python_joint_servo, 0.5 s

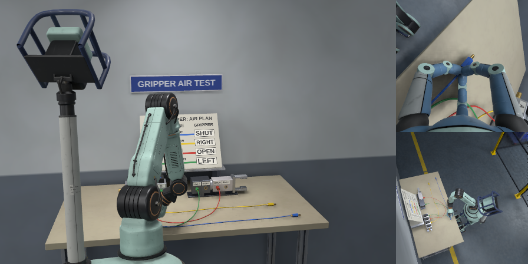R joints 33 26 139 -112 -49 65, 278 -13 17, 16 65 -74, 92 16 35, 1, tips 0 -9 133, 5 3 131, -8 6 133. Torso joints 233. Base. Camera -1301 69 804, 95 -20 -24, -21 -98 0
arm.servo_j([0.569, 0.461, 2.418, -1.960, -0.861, 1.141])
arm.gripper.move(0.001)
arm.move_thumb(0.000, -0.009, 0.133)
arm.move_index(0.005, 0.003, 0.131)
arm.move_middle(-0.008, 0.006, 0.133)
torso.move(0.233)
base.move(0.000, 0.000, 0.000)

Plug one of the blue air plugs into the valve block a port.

arm.servo_j([0.473, 0.172, 2.513, -1.777, -0.733, 1.506])
arm.gripper.move(0.000)
arm.move_thumb(0.000, -0.006, 0.130)
arm.move_index(0.003, 0.001, 0.129)
arm.move_middle(-0.003, 0.002, 0.130)
